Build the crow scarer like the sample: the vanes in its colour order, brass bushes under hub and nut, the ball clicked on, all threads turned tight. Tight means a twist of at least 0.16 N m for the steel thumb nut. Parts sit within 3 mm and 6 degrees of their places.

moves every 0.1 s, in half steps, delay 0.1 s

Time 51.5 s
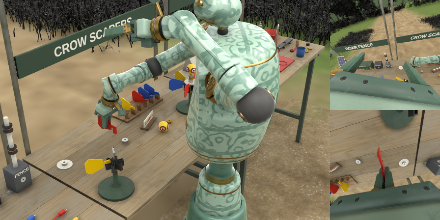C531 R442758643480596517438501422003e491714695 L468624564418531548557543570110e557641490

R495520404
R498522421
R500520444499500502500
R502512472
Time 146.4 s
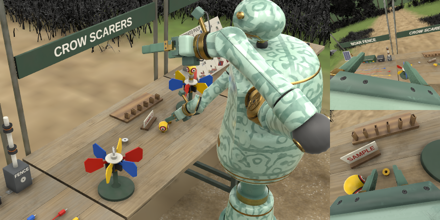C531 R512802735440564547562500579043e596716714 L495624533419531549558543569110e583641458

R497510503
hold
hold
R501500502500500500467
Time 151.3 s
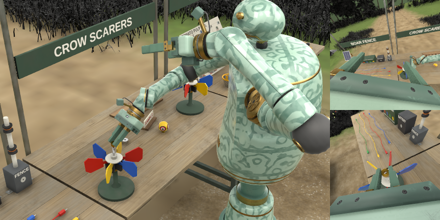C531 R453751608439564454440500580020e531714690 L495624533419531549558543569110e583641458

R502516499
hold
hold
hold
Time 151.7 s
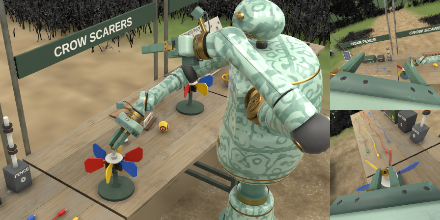C531 R453755608439564454440500580020e532715689 L495624533419531549558543569110e583641458

R501520502
R501540502
R501538502
R502526501
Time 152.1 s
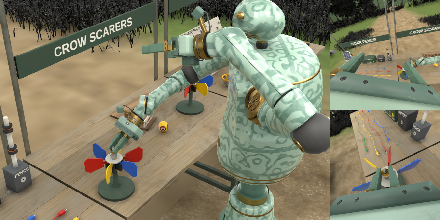C531 R453760608439564454440500580020e533716689 L495624533419531549558543569110e583641458

R502514499
hold
hold
hold
R502498501500500500524
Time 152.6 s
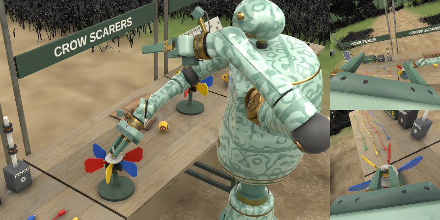C531 R453763608439564454440500580020e533718688 L495624533419531549558543569110e583641458

hold
hold
hold
R502498501
R514484511
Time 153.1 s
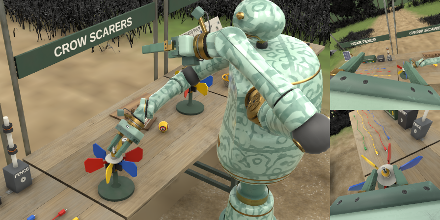C531 R453763608439564454440500580044e533718688 L495624533419531549558543569110e583641458

R528468525
R538456539501506502500
R539450553501512502500e537492549
R530458573500520500500e544490552
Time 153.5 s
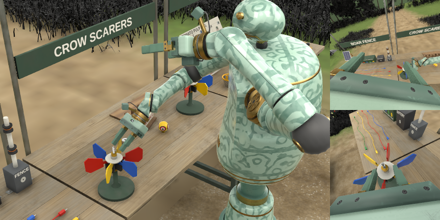C531 R458757613438564455441500581044e537716695 L495624533419531549558543569110e583641458

R519470592500528500506e549486552
R511484603501530502500e552486549
R507496608501530502500
R505508609501532502500
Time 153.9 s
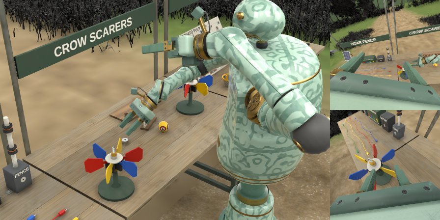C531 R463750632430563467457499590050e548713706 L495624533419531549558543569110e583641458

R502516606499532502500
R499524602499530502500
R499534602501530502500
R500544598501530502500
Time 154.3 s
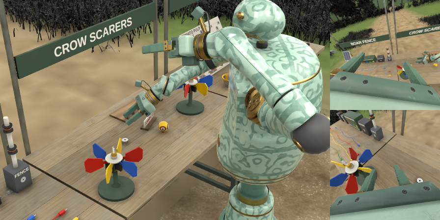C531 R464754658423562486482500598050e560710715 L495624533419531549558543569110e583641458

R498552594501532502500
R496560587501532502500
R495570576500532500500
R495580568500532500500
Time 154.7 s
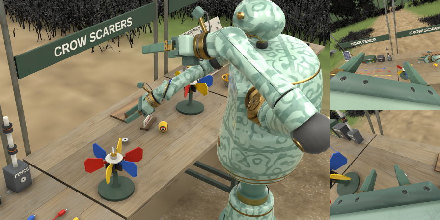C531 R463764676421561503503500600050e564712715 L495624533419531549558543569110e583641458

R495586556501530502500
R494590543501530502500
R493590531501530502500
R495576518501524502500
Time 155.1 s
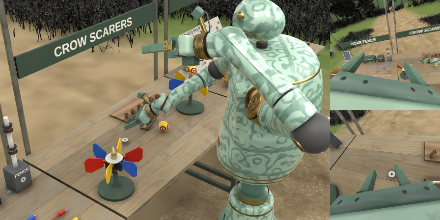C531 R462783689423561521526500597050e565722707 L495624533419531549558543569110e583641458

R498556507501518502500
R499530502500510500500
hold
hold
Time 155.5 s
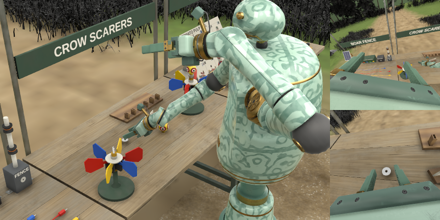C531 R461796692426560531539500592050e562730697 L495624533419531549558543569110e583641458

hold
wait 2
R499500498
hold
hold
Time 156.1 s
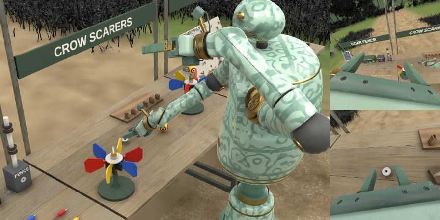C531 R461796692426560531539500592050e562730697 L495624533419531549558543569110e583641458

hold
R494514502
R487532506
R483538507
R485532506500500500490
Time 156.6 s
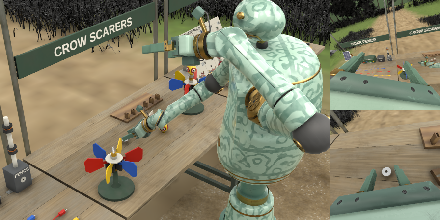C531 R459800693426560531539500592050e560731694 L496624533419531549558543569110e583641458

R491520505
R496512501
hold
R500500500
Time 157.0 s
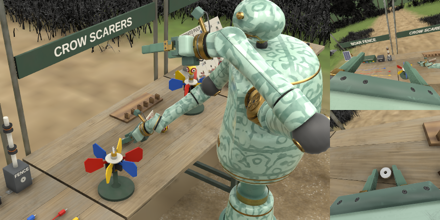C531 R457805694426560531539500592040e557732690 L495624533419531549558543569110e583641458

R501500502500500500460
hold
hold
hold
R500496500
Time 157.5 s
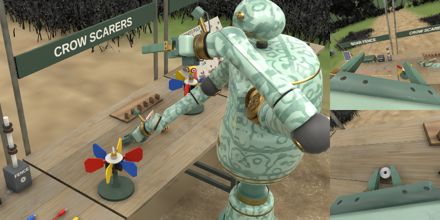C531 R457805694426560531539500592028e556732690 L495624533419531549558543569110e583641458

R502476499
R499450498500498500500
R501424496500492500500
R503408489500484500500
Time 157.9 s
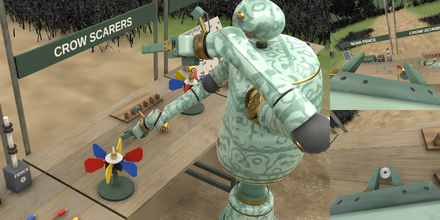C531 R457795693426560529537500593028e559728697 L495624533419531549558543569110e583641458

R504402478500480500500
R505398467500478500500
R508402456500478500500
R510408447500478500500
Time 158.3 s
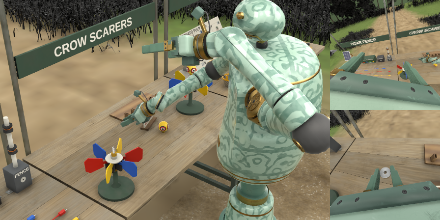C531 R458776688423560519524500597028e562721707 L495624533419531549558543569110e583641458

R512416436500478500500
R514422425500476500500e498480515
R517430416498476501500
R517440408499478502500
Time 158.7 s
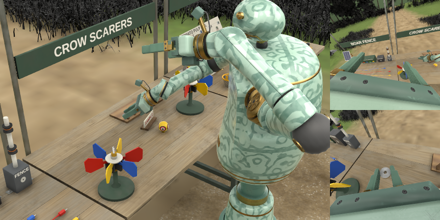C531 R461758673421561506507500600028e562714713 L495624533419531549558543569110e583641458

R517450401501478502500
R516458397500478500500
R515468396500478500500
R515478396500478500500
